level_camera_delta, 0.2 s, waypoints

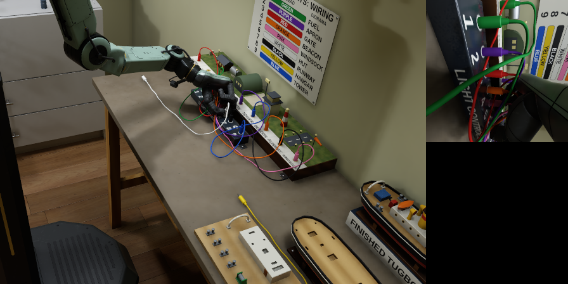R 140 875 1313, 42 60 -68, 88 -9 47, 0, tips 19 44 128, 25 67 132, 8 54 76, -13 51 68. Base. Camera 916, 6 60 79, 99 -10 0

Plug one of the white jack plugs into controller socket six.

R498502501499500501501t504510495i502489492m500499504r500499503 B500500500
